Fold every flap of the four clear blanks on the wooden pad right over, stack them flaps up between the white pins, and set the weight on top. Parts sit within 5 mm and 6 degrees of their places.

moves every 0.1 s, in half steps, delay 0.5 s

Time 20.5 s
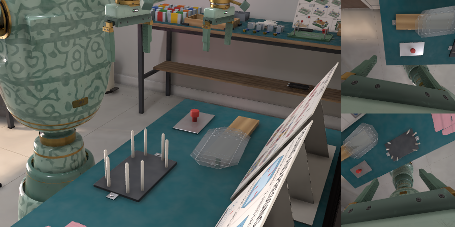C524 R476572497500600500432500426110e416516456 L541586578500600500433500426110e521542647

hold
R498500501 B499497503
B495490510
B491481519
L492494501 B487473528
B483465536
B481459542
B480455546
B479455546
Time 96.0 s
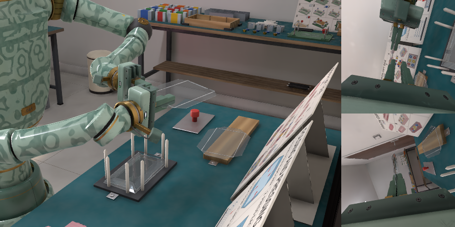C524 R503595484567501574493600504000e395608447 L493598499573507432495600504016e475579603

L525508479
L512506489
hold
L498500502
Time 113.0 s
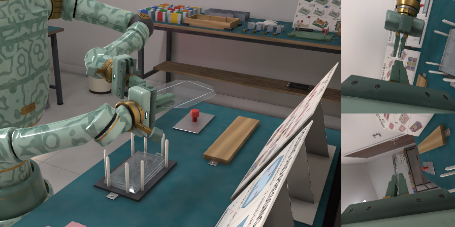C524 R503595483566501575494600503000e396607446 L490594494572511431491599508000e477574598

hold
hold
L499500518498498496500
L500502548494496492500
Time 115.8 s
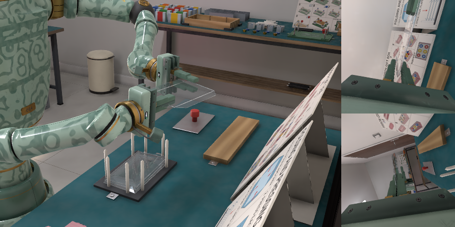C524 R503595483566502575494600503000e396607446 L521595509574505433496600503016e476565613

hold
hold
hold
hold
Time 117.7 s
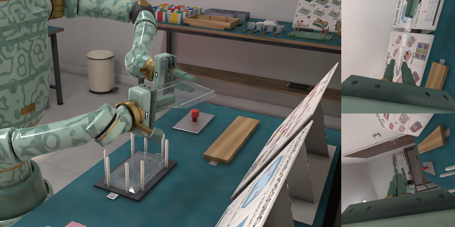C524 R504595483566502575494600503000e396607446 L517595510574506433496600504020e476565614

L489524436e505530434
L493494446500500500496e506510448
L491472468e505492472
L493462484
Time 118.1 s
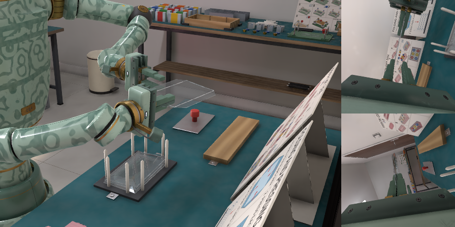C524 R503595483566502575494600503000e396607446 L496597511574506433495600504020e475570615

L499462488
L507470484
L515480479
L521492479
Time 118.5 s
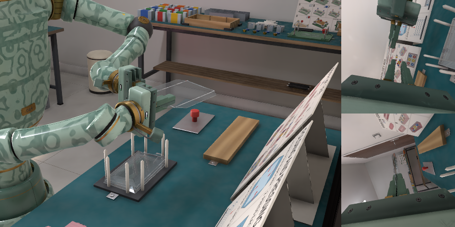C524 R503595483566502575494600503000e396607446 L494601499574505433496600503016e475577602

L527502475
L525508479
L512506489
hold
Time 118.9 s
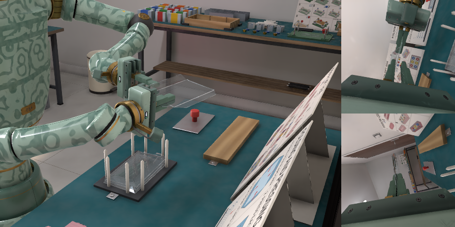C524 R503594483566501575494600504000e396607446 L494594496574506433495600503016e476574599

hold
L500500500500500500484
L500500500
hold
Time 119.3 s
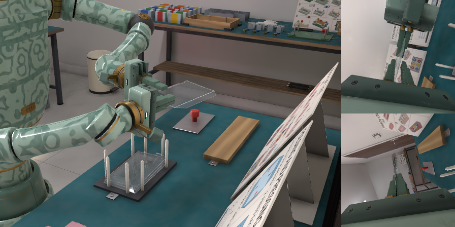C524 R503595483566502575494600503000e396607446 L500595491574505433496600503016e477573595

hold
hold
hold
R500498500500500500520
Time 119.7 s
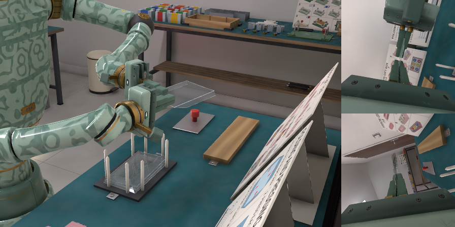C524 R503595483566502575494600503000e396607446 L500595491574505433496600503001e477573595

hold
hold
hold
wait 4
R503500476
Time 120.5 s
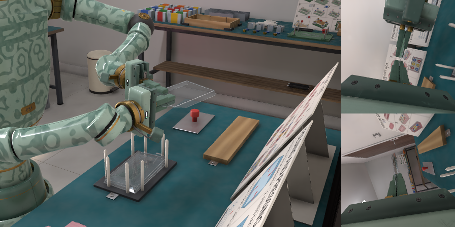C524 R503595483566502575495600503000e396607446 L500595491574506433495600503001e477573595

R513502433
R520506411
R522508415
R522524447
R520550489
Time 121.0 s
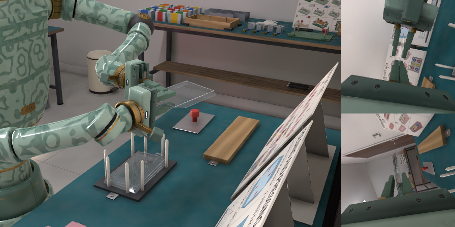C524 R504595483566502575494600503020e396607446 L500595491574505433496600503001e477573595

R521550527
R526518551
R526488551500502500496
R520468535
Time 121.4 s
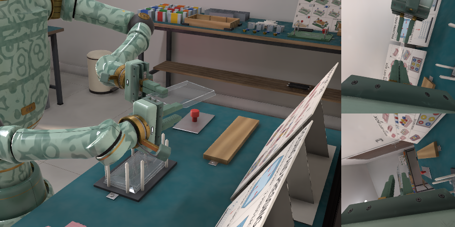C524 R508596465566501575495600503020e401600443 L500595491574505433496600503001e477573595

R509462518
R496464510
R489468513
R483476517
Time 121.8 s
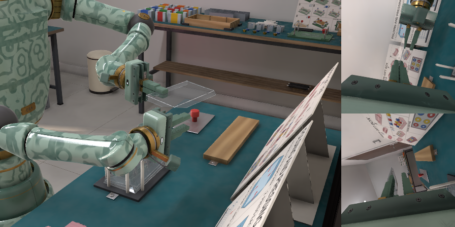C524 R513603471566501575495600503020e407598449 L500595491574505433496600503001e477573595

R479490519
R477500521
R481504517
R488502509
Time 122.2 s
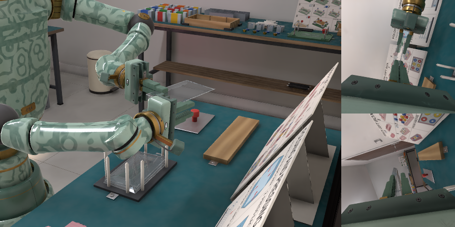C524 R515596475567501574494600503016e407598450 L500594491574505433496600503001e477573595

R496500502
hold
R500498500500500500484
hold
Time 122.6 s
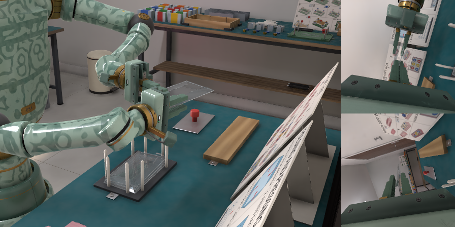C524 R510595479567501574494600503016e403602448 L500595491574505433496600503001e477573595

hold
hold
hold
hold
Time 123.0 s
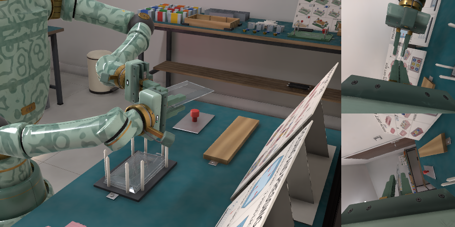C524 R510595480567501575494600503016e402603448 L500595491574506433495600503001e477573595

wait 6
R498500500500500502519
hold
hold
hold
R491498478
R477500439
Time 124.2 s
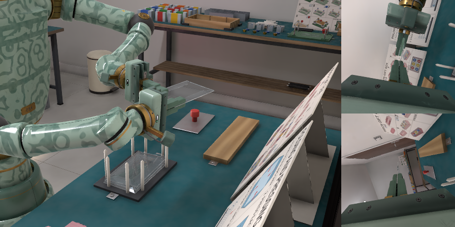C524 R510595480567501575495600503001e402603448 L500595491574506433495600503001e477573595

R468502421
R471508435
R472522465
R466546500
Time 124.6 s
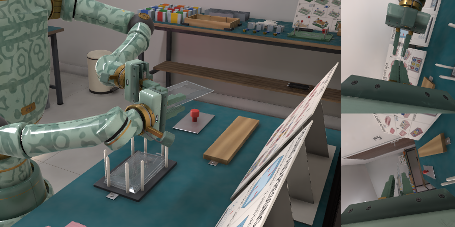C524 R510595480567502575494600503020e402603448 L500595491574505433496600503001e477573595

R459544530
R458514552
R466482554500500498496
R478466533
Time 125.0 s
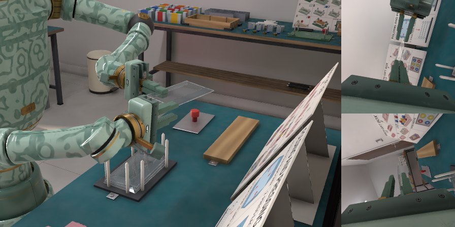C524 R504596466567502574494600503020e398602442 L500595491574505433496600503001e477573595

R491462516
R501462512
R507470516
R513480519
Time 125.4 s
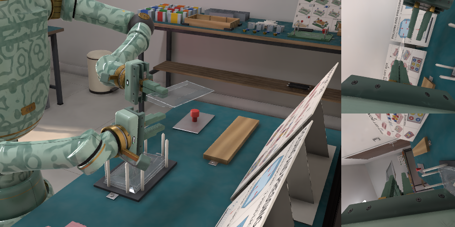C524 R496603471567502574494600503020e389610443 L500595491574505433496600503001e477573595

R521492525
R528502533
R523506529
R511504516
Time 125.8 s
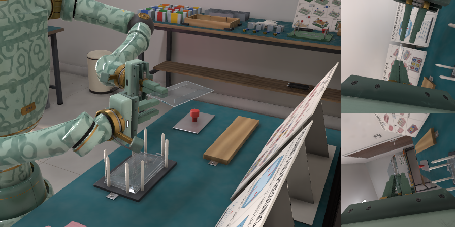C524 R494596476567502574494600503015e387610442 L500595491574505433496600503001e477573595

hold
hold
R498500500500500500484
hold
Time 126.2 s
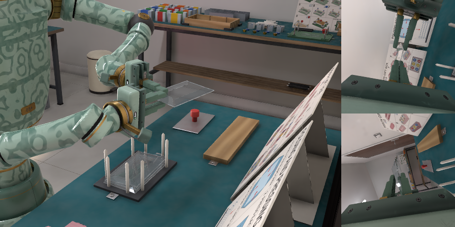C524 R498594481567501575495600503016e391609444 L500595491574505433496600503001e477573595

hold
hold
hold
hold
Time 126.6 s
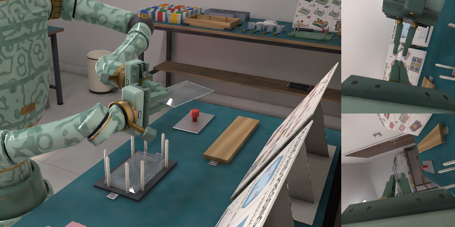C524 R500594483567501575495600503016e393609446 L500595491574506433496600503001e477573595

L498498502500500500529
Le502494498
hold
hold
R492498490 L511500518
